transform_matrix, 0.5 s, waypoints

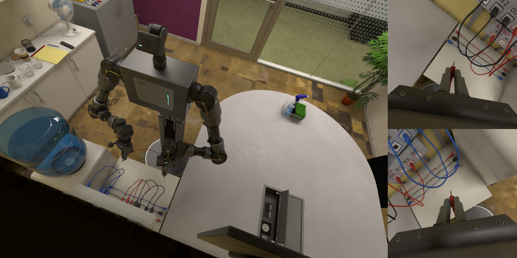R 380 -127 987, 44 1 -90, -36 -92 -18, 11. L 381 154 986, 48 9 -87, 35 -93 10, 11. Base. Camera 702 331 2128, -52 -8 -85, -33 94 11
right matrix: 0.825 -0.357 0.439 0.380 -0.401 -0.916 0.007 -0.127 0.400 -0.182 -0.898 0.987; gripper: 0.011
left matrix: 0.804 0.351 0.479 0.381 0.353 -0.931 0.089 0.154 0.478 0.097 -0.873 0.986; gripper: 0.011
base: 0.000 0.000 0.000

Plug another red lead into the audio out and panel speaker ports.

right matrix: 0.840 -0.075 0.537 0.446 -0.132 -0.989 0.069 -0.099 0.526 -0.128 -0.841 1.065; gripper: 0.000
left matrix: 0.797 0.090 0.597 0.416 0.107 -0.994 0.007 0.127 0.594 0.059 -0.802 1.062; gripper: 0.000
